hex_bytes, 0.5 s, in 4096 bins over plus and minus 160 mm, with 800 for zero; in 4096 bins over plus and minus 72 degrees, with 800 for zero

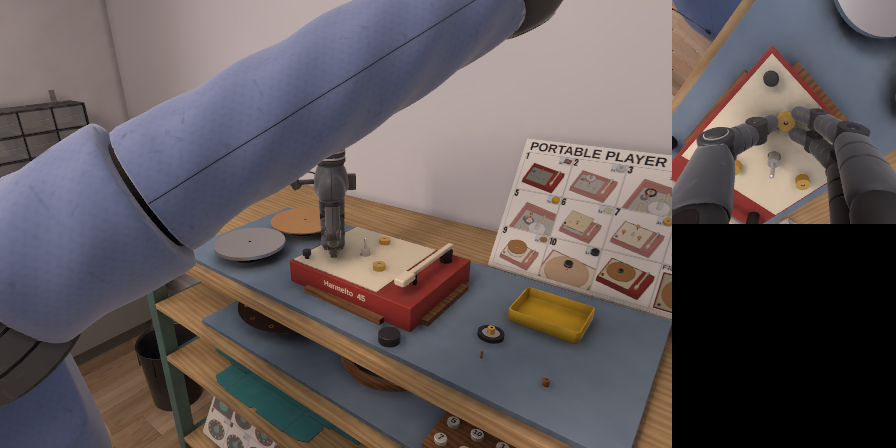R -19 419 893, 0 100 0, -3 0 100, 14, tips 0 -19 176, 15 18 177, -15 17 177. Base. Camera 506, -1 39 92, 100 3 0

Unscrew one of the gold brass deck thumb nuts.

7ED80C8037F980726DFFF8008008008008008008007F3806800800800
